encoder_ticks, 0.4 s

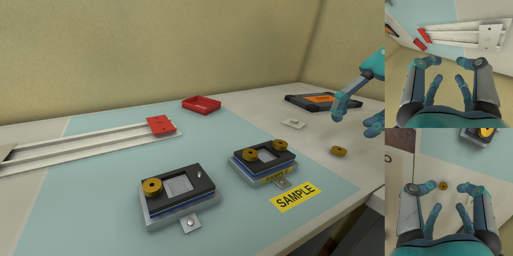R joints 44 79 -43 119 -96 78 -122, 414 -340 87, 15 13 -98, 98 -16 13, 56, tips 0 -39 124, 29 0 123, 0 30 124, -30 0 124. L joints 64 105 -69 133 -86 30 -173, 418 307 183, 52 -46 -72, -56 45 -69, 41, tips 0 28 123, 27 0 123, 0 -27 123, -27 0 123. Torso joints 451. Base. Head -6 29. Camera 167 -10 220, 87 -10 -48, -11 -99 0
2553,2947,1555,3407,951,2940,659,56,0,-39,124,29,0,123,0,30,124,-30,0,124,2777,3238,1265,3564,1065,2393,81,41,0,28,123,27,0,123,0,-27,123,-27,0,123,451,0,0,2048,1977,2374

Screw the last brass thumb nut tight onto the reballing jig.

2607,2857,1474,3341,912,3055,618,39,0,-27,124,25,0,123,0,25,124,-26,0,124,2777,3238,1265,3565,1065,2393,82,41,0,27,123,27,0,123,0,-28,123,-27,0,123,451,0,0,2048,1977,2374
